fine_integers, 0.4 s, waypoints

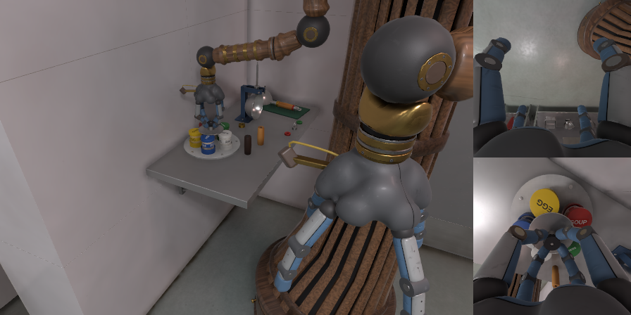R 346 -492 112, -1 0 -100, -92 -39 1, 30, tips 0 -25 179, 25 -1 178, 3 24 179, -25 3 178. L 397 516 361, 0 0 -100, 0 -100 0, 195, tips 0 110 179, 110 0 179, 0 -110 179, -110 0 179. Base. Camera 657 767 733, -27 -80 -53, -95 33 -1
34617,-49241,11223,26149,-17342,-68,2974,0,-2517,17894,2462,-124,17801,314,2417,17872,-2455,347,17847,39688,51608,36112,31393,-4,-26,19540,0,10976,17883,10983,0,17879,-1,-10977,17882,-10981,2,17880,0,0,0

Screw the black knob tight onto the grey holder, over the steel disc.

34619,-49218,11308,26034,-17505,-74,3422,0,-2788,17932,2748,-118,17836,315,2734,17918,-2731,313,17901,39674,51630,36110,31401,-5,-10,19540,0,10976,17883,10983,0,17879,-1,-10977,17882,-10981,2,17880,-4,2,4
